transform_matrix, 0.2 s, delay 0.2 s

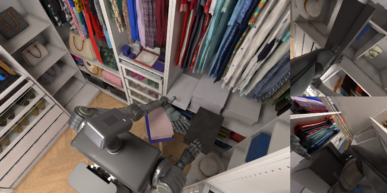R 429 -325 832, 94 -32 -7, 9 5 100, 105, tips 17 -9 147, 24 117 150, 5 111 150, -15 111 145, -33 113 127. L 517 -152 914, -47 -52 72, 23 71 66, 36, tips 66 -123 88, 32 -171 115, 5 -183 122, -21 -172 116, -47 -144 105. Camera -23 -242 2107, 42 31 -86, 52 -85 -5
right matrix: 0.317 0.086 0.944 0.429 0.946 0.047 -0.322 -0.325 -0.072 0.995 -0.067 0.832; gripper: 0.105; thumb: 0.017 -0.009 0.147; index: 0.024 0.117 0.150; middle: 0.005 0.111 0.150; ring: -0.015 0.111 0.145; little: -0.033 0.113 0.127
left matrix: 0.853 0.233 -0.467 0.517 -0.478 0.710 -0.517 -0.152 0.212 0.664 0.717 0.914; gripper: 0.036; thumb: 0.066 -0.123 0.088; index: 0.032 -0.171 0.115; middle: 0.005 -0.183 0.122; ring: -0.021 -0.172 0.116; little: -0.047 -0.144 0.105

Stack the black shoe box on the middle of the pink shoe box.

right matrix: 0.094 0.063 0.994 0.418 0.994 0.058 -0.097 -0.276 -0.063 0.996 -0.058 0.813; gripper: 0.091; thumb: 0.020 0.023 0.150; index: 0.023 0.107 0.152; middle: 0.006 0.098 0.149; ring: -0.015 0.108 0.145; little: -0.033 0.114 0.127
left matrix: 0.917 0.185 -0.354 0.477 -0.342 0.820 -0.459 -0.074 0.206 0.542 0.815 0.883; gripper: 0.035; index: 0.031 -0.171 0.115; middle: 0.005 -0.182 0.121; little: -0.047 -0.146 0.102
